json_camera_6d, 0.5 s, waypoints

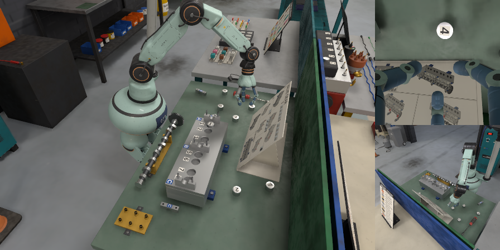R 303 -123 1350, 1 90 44, 86 -23 45, 49, tips 0 -32 147, 28 16 147, -28 16 147. Base. Camera 945, -2 -75 -66
{"arm": {"position": [0.303, -0.123, 1.350], "rotation": [-0.509, -0.372, 0.776, 0.861, -0.233, 0.453], "gripper": 0.049, "thumb": [0.000, -0.032, 0.147], "index": [0.028, 0.016, 0.147], "middle": [-0.028, 0.016, 0.147]}, "base": [0.000, 0.000, 0.000]}

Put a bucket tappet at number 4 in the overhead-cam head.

{"arm": {"position": [0.271, -0.071, 1.412], "rotation": [-0.509, -0.372, 0.776, 0.860, -0.240, 0.450], "gripper": 0.049, "thumb": [0.000, -0.032, 0.147], "index": [0.028, 0.016, 0.147], "middle": [-0.028, 0.017, 0.147]}, "base": [0.000, 0.000, 0.000]}
